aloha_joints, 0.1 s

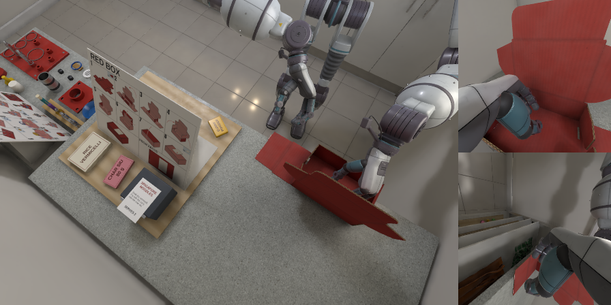R joints 68 44 -103 126 -3 -55 -10, 541 -25 913, 87 -15 -46, -2 94 -35, 54, tips 22 21 153, 30 95 155, 5 95 155. L joints 25 33 -26 103 17 -60 69, 722 203 901, 25 -42 -87, -89 -45 -4, 25, tips 21 -36 153, 30 -80 154, 5 -81 155. Torso joints 568. Base. Camera 1010 -28 1620, -33 -17 -93, -41 91 -2
[0.442, 0.568, -0.449, 1.797, 0.304, -1.056, 1.198, 0.21, 0.021, -0.036, 0.153, 0.030, -0.080, 0.154, 0.005, -0.081, 0.155, 1.178, 0.765, -1.795, 2.193, -0.053, -0.959, -0.167, 0.45, 0.022, 0.021, 0.153, 0.030, 0.095, 0.155, 0.005, 0.095, 0.155, 0.568, 0.000, 0.000, 0.000]

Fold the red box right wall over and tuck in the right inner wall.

[0.442, 0.567, -0.448, 1.798, 0.303, -1.056, 1.199, 0.21, 0.022, -0.035, 0.153, 0.030, -0.080, 0.154, 0.006, -0.082, 0.155, 1.223, 0.716, -1.850, 2.180, 0.050, -1.073, -0.285, 0.45, 0.022, 0.021, 0.153, 0.030, 0.095, 0.155, 0.006, 0.095, 0.154, 0.568, 0.000, 0.000, 0.000]
